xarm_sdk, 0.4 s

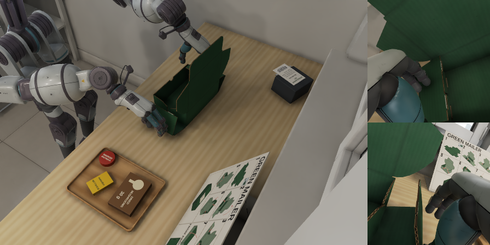R 597 -130 43, 43 4 -90, 84 -37 39, 60, tips 16 19 153, 30 99 154, 6 99 155. L 624 192 104, -8 12 -99, -99 -11 6, 87, tips 21 -5 153, 30 -114 155, 6 -110 154. Base. Camera 945 -738 928, -23 59 -78, 92 39 2
right.set_servo_cartesian([596.6, -130.0, 42.8, 156.8, -10.8, 71.0])
right.set_gripper_position(428)
right.move_thumb(15.8, 18.8, 152.9)
right.move_index(30.1, 99.1, 154.5)
right.move_middle(5.6, 99.2, 154.7)
left.set_servo_cartesian([624.1, 192.4, 104.1, 176.3, 7.4, -84.4])
left.set_gripper_position(618)
left.move_thumb(21.2, -4.9, 153.4)
left.move_index(30.3, -113.5, 154.7)
left.move_middle(5.6, -110.3, 154.3)
base.move(0.0, 0.0, 0.0)

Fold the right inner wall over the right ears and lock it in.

right.set_servo_cartesian([608.5, -104.6, 71.9, 157.5, -10.8, 85.3])
right.set_gripper_position(499)
right.move_thumb(29.2, 10.4, 153.1)
right.move_index(30.1, 101.1, 154.5)
right.move_middle(5.6, 101.2, 154.7)
left.set_servo_cartesian([621.2, 191.3, 84.3, 171.9, 7.9, -85.8])
left.set_gripper_position(628)
left.move_thumb(21.2, -4.7, 153.4)
left.move_index(35.3, -114.5, 154.6)
left.move_middle(5.6, -110.5, 154.3)
base.move(0.0, 0.1, 0.0)
